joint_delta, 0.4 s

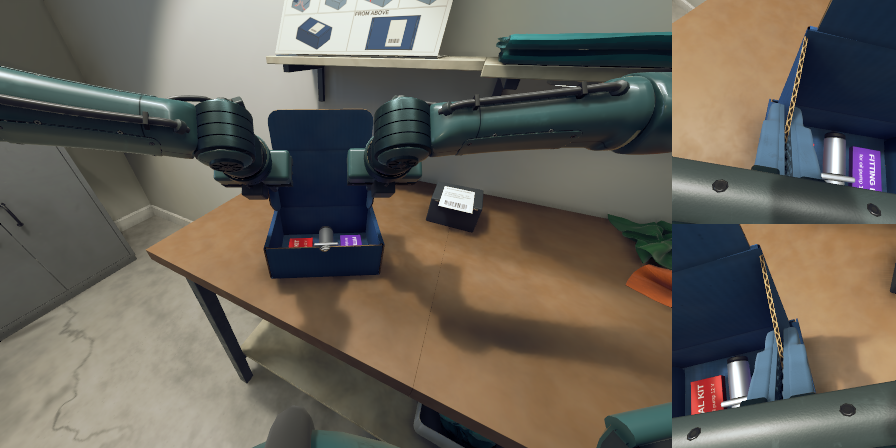R joints 120 38 -107 116 63 -78 89, 535 -151 171, 73 -11 -67, -14 -99 0, 2. L joints 125 23 -116 105 69 -59 84, 561 50 170, 74 -9 -67, -13 -99 -1, 2. Torso joints 249. Base. Head -9 36. Camera 115 -13 392, 80 -12 -59, -15 -99 0

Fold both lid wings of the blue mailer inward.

R458498435640228426682501 L465515449652174427757501 B500500500
